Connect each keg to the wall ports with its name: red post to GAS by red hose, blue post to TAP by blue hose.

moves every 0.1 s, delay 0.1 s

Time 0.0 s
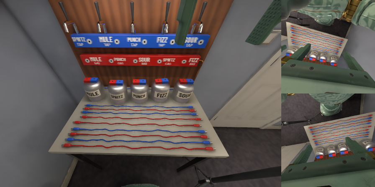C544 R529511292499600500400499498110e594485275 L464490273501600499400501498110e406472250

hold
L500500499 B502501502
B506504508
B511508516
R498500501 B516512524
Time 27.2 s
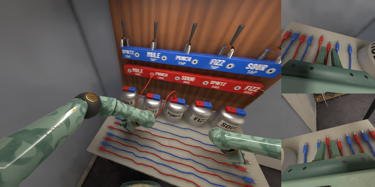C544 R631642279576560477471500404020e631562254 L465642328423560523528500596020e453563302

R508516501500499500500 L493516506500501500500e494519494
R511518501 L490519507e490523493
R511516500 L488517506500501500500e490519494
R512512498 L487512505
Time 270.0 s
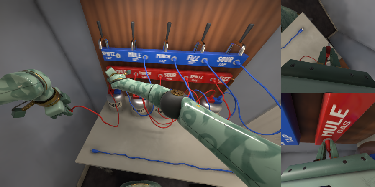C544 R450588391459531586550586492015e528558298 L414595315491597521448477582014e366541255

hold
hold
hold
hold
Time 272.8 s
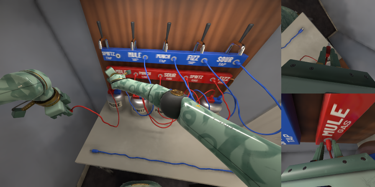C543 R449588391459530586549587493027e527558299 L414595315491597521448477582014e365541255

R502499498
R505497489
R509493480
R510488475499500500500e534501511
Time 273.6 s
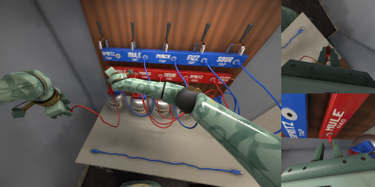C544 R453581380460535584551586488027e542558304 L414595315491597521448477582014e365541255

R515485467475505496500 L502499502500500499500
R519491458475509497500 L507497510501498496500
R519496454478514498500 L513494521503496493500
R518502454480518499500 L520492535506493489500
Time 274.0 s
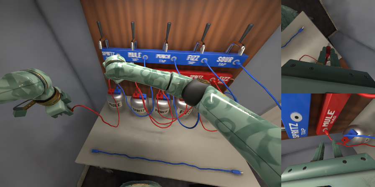C543 R459575367466561572551576460027e546552306 L415595317493597522446478581014e366541256

R516507457482519500500 L525490545507491486500
R517509458484520501500 L529488551508491483500
R518509458485520502500e500495501 L530486554509490482500
R519508456486519502500 L531485555510490482500
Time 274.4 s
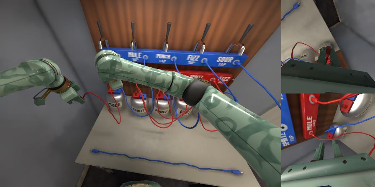C544 R466576349483577561536563431027e545552306 L424592334507595529434483573014e371542266

R520508454486517502500 L531487555510490482500
R520508452485514501500 L530496555509490483500
R522509451484513500500 L528507552508491484500
R528512450483513498500 L524519543507493488500
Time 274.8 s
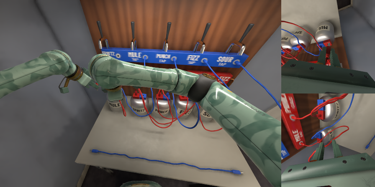C544 R473579330492587548515549414027e549547307 L437588357525587542421493561015e379546278

R536517449481513496500 L520528533505495492500e519518516
R544521454482513493500 L514526522503497495500
R549524459484512490500e525492501 L509520514502498497500
R548525466486511489500e523497500 L504510506
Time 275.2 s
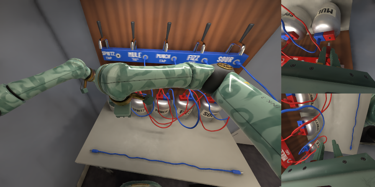C544 R487586310503596527501527404027e557539308 L445597372532581550416500554015e387553285

R546525469486510488500e520500499 L501504501
R544525470487508487500e518501499
R544525470487506487500e518504499
R546525471488504486500e517506498
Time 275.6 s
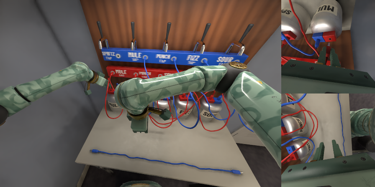C544 R506597297520598508491510401027e566540308 L446600374533580551416500554014e388555286

R549524474490503485500e516508497
R552524476493500485500
R556526477495498484500
R559526479497496484500e519510495
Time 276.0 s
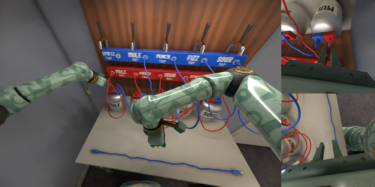C544 R526607287539592495489500401027e574543307 L446601374533580551416500554014e388555286

R560526482498496484500e520513494
R562526483499497484500e523516492
R562526484499498485500e525517490
R561525485500500486500e529517487
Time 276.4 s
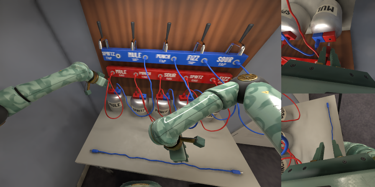C544 R551618279559581496494499400027e583548304 L446601374533580551416500554015e388555286

R560524486500501488494e533517483
R559523486500502490500e539516477
R559523486499503492500e543515471
R558522488499503493500e546512465
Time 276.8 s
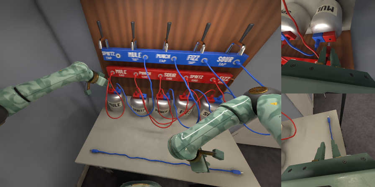C544 R576629274571570495493500400021e598555297 L446600373533580551416500554014e388555286

R557521490500502494500e545510460
R554519490500502495500e541507458
R549518490500502496500e536508456
R537514492500501497500e527508462
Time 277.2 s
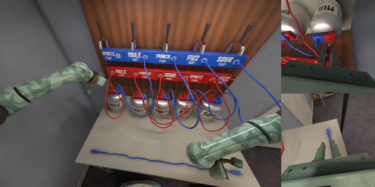C544 R599638270577563492489500401021e616560281 L446600374533580551416500554014e388555286

R525509494500501497500e516505475
R513504496e507501488
R506502498
hold
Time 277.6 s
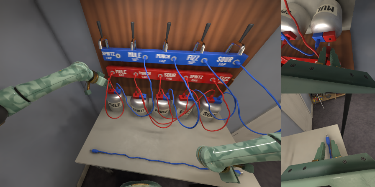C544 R611642267579560490487499401021e623562270 L446600374533580551416500554014e388555286

hold
hold
hold
hold
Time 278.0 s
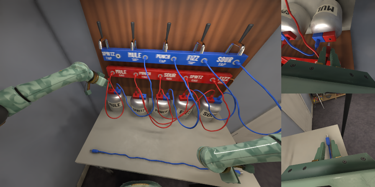C544 R611642267579560490488500401021e624562270 L446601374533580551416500554014e388555286

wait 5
L499504500
L498508500
L499511500
L500510500
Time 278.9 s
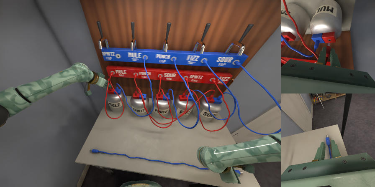C544 R611642267579560490488500401021e624562270 L446602374532580551416500554015e388556286

L500510500
L500509500
L499506500
hold
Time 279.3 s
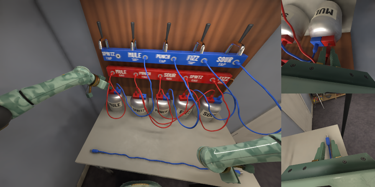C543 R611643267579560490488500401021e624562270 L446606374533579551416500554015e389558286

hold
L499509500
L500514500
R499499500 L500517500
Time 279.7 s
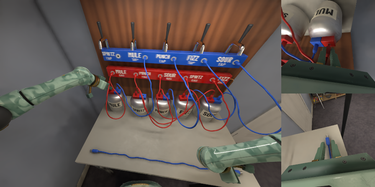C543 R611643267579560490488500401021e624562270 L446607374533579551416500554015e389558286

L499521500
L499520500
hold
L499515500
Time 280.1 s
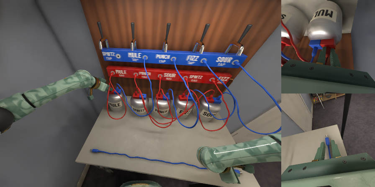C543 R611642267579560490488500401021e623562271 L446610375534578553416500554015e389560286

hold
hold
hold
hold
